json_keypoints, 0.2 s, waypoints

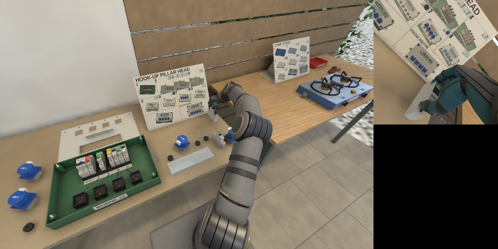R 582 -311 94, 0 0 -100, 100 -3 0, 39, tips 12 12 104, 18 64 105, 3 64 105. Base. Camera 14 123 663, 64 -30 -70, -43 -90 0
{"arm": {"points": [582.0, -311.2, 213.9, 552.6, -310.0, 93.8, 612.1, -311.8, 93.9], "thumb": [12.5, 12.1, 104.4], "index": [18.0, 63.9, 105.3], "middle": [3.0, 64.4, 105.4]}, "base": [0.0, 0.0, 0.000]}

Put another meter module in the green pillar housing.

{"arm": {"points": [578.7, -265.1, 262.0, 556.5, -264.1, 142.0, 601.2, -265.4, 142.1], "thumb": [14.3, 34.6, 99.5], "index": [17.5, 49.1, 102.3], "middle": [3.2, 55.6, 103.4]}, "base": [0.0, -0.1, 0.000]}
